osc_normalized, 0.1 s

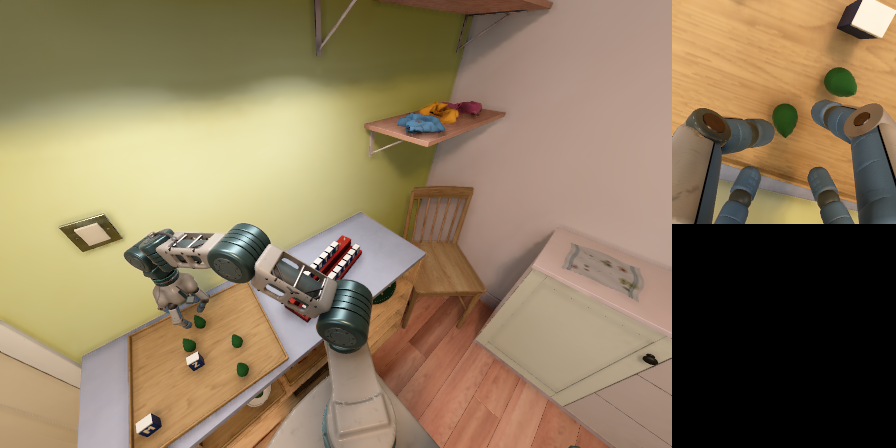R 611 217 908, 0 0 -100, 47 88 0, 50, tips 0 -24 157, 45 0 164, 0 45 164, -44 0 164. Base. Camera 6 108 1573, 61 -50 -62, -64 -77 0

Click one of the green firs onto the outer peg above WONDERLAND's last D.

[0.000, 0.000, 0.000, 0.000, 0.000, 0.000, 0.56, 0.000, 0.000, 0.000, -0.015, 0.000, -0.005, 0.000, -0.022, -0.005, 0.018, 0.000, -0.005, 0.000, 0.000, 0.000]
